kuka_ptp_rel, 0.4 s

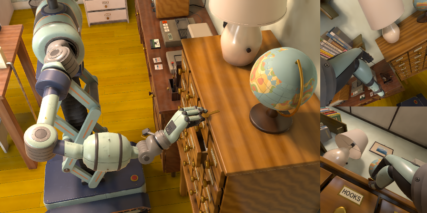R joints 105 106 -119 102 -116 -42 -159, 499 -554 1207, 96 20 -19, 19 4 98, 9, tips 15 30 125, 15 63 126, 6 44 74, -10 40 66. L joints 147 9 -86 88 109 -98 81, 378 -67 1436, 0 0 -100, -100 0 0, 96, tips 15 12 123, 21 -106 124, 4 -106 125, -13 -107 122. Torso joints 463. Camera 242 -1249 1994, 12 69 -71, 98 -20 -3

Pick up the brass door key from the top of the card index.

R: PTP_REL {A1 0.05, A2 -0.39, A3 -0.33, A4 -0.22, A5 0.40, A6 -0.23, A7 -0.38}
R: GRIP(0.0)
R: SET_thumb({thumb_x 0.1, thumb_y 6.2, thumb_z 0.0})
R: SET_index({index_x 1.4, index_y -7.4, index_z 0.2})
